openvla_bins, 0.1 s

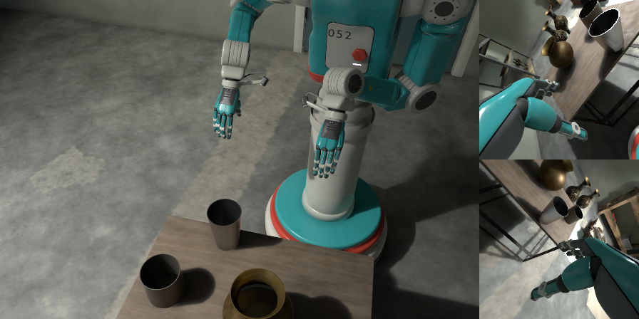R -15 -83 957, 9 64 76, -36 73 -58, 63, tips 10 -8 81, 14 69 82, 3 70 83, -8 70 80, -19 69 68. L 171 1 836, 5 72 70, 37 -66 66, 63, tips 10 8 81, 14 -69 82, 3 -70 83, -8 -70 80, -19 -69 68. Camera 1174, -4 -72 -69

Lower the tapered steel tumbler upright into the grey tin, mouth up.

129 134 135 131 128 128 255 128 128 128 128 128 128 128 128 128 128 128 128 128 128 128 128 133 133 128 128 128 255 128 128 128 128 128 128 128 128 128 128 128 128 128 128 128
